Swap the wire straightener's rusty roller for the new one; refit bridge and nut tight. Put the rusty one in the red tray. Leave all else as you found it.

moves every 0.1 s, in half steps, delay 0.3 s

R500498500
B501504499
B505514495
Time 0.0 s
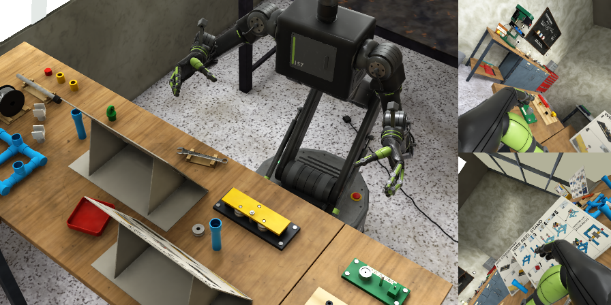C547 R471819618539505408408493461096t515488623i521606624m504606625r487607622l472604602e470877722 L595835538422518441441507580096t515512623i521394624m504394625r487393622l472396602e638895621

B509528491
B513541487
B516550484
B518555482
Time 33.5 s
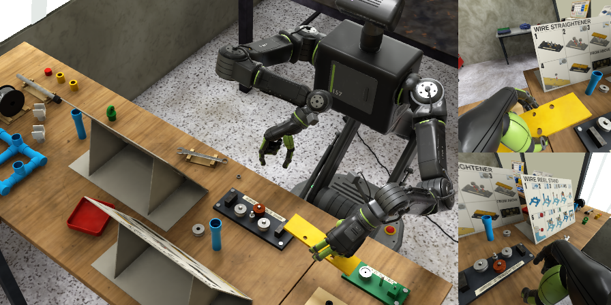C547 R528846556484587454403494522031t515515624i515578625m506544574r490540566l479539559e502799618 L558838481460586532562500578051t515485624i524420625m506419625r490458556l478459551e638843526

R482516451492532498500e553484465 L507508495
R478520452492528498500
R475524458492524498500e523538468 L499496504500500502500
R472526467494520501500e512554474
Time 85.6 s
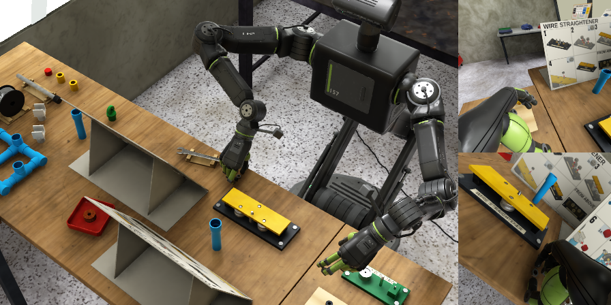C547 R503877573500600500445500417010t517529606i518565607m507543574r490540566l479539560e478807658 L562841477459585533562500578075t515498625i524408626m506408626r490460566l479461559e639844526

hold
L499496504
R497498503 L497496505
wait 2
L502498502
hold
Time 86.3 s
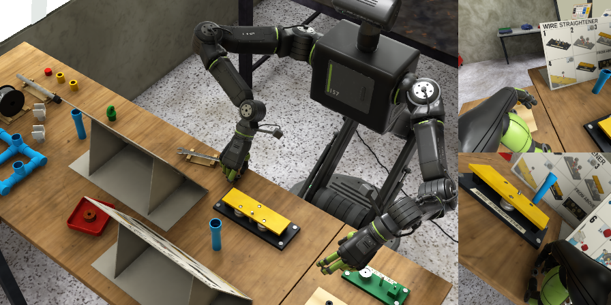C547 R502877573500600500445500417010t517529606i518565607m507543574r490540566l479539560e478807658 L561841478459585533562500578075t515498625i524408626m506408626r490460566l479461559e639844526

Rt500505500i500496500
hold
Ri500496500
Ri500496500
Rt500501500i500496500
Rt500502500i500495500
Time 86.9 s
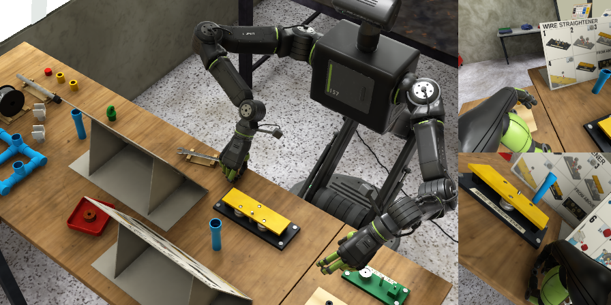C547 R502877573500600499445500417004t517533606i518561607m507543574r490540566l479539560e478807658 L561841478459585533562500578075t515498625i524408626m506408626r490460566l479461559e639844526

Rt500499500i500499500
Rt501501498i501498498m500500498r500500498l500500499
Rt501504497i501496497m500500497r500500497l501500497
Rt501505497m500500497r500500497
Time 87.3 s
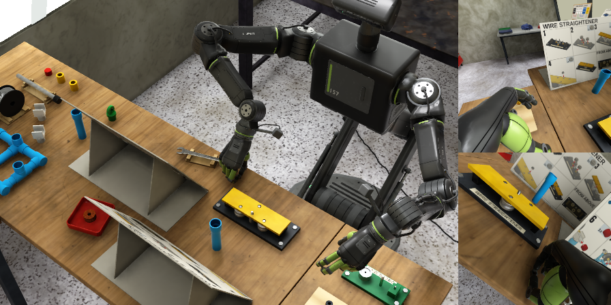C547 R502877573500600499445500417002t517534607i518558608m507543574r490540566l479539560e478807658 L561841478459585533562500578075t515498625i524408626m506408626r490460566l479461559e639844526

R502496502t500506498i500494498m500500497r500500497l501501497
R502486502i501494498m500500497r500500497
R500474502m500500497r500500497l500500498
R500464500i501494497m500500497r500500497l500500498
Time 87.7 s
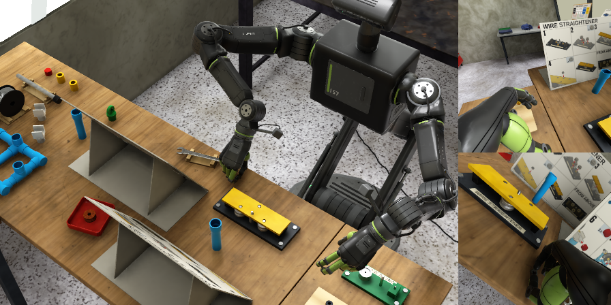C547 R502877573500600500445500417002t518534606i518558608m507544570r490540562l479540556e478807658 L561841478459585533562500578075t515498625i524408626m506408626r490460566l479461559e639844526

R504456493500502500500
R506448481500504500500m500500497r500501497l500501498
R508446465500508500500
R512448445500510500500m500500497l500501498
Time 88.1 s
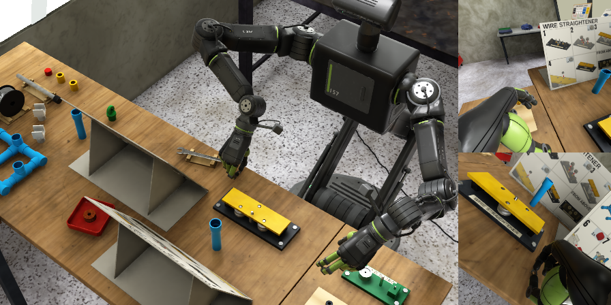C547 R502870572500600500444500417002t517534606i518558608m507544567r490540559l479540554e479804659 L561841478459585533562500578075t515498625i524408626m506408626r490460566l479461559e639844526

R515452430500510500500
R518462416500512500500m500501498r499501499l500501499
R520472410500512500500
R517482412500512500500
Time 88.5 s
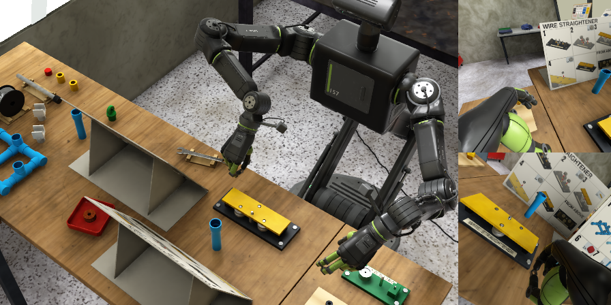C547 R504859561500600500439500421002t517534606i518558608m507544564r490541557l478541552e483798648 L561841478459585533562500578075t515498625i524408626m506408626r490460566l479461559e639844526

R516490419500512500500m500501500r500502499e548496421
R514498429498510502500
R511504441498508502500
R508510455498508500500
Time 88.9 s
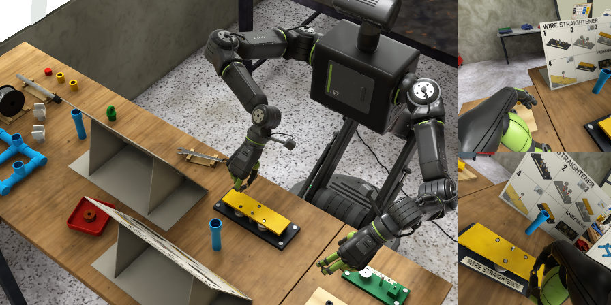C547 R508856541501600501432501427002t517534606i518558608m507545563r490542556l478542551e493796629 L561841477459585533562500578075t515498625i524408626m506408626r490460566l479461559e639844526

R507514467498508500500
R504516480500506502500
R502514492500504502500
R500506500
